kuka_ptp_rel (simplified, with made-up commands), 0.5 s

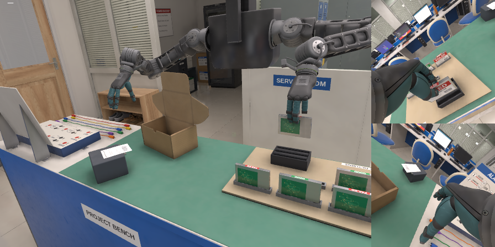R joints 21 60 -13 116 50 -79 29, 532 -365 171, 0 0 -100, 100 0 0, 96, tips 15 -12 123, 21 106 124, 4 106 125, -13 107 122. L joints 31 88 -38 128 59 -59 47, 469 359 157, -1 0 -100, -100 1 1, 5, tips 15 -36 124, 24 -56 125, 6 -57 125, -10 -43 56. Torso joints 323. Base. Camera 1264 507 465, -75 -55 -36, -56 82 -10

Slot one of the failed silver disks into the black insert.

R: PTP_REL {A1 -0.12, A2 0.08, A3 0.08, A4 0.06, A5 0.04, A6 0.03, A7 0.02}
L: PTP_REL {A1 -1.60, A2 -0.87, A3 -1.35, A4 0.37, A5 -5.43, A6 0.32, A7 4.31}
L: GRIP(0.0)
L: SET_thumb({thumb_x 0.1, thumb_y 0.1, thumb_z -0.1})
L: SET_index({index_x 0.0, index_y -1.0, index_z 0.9})
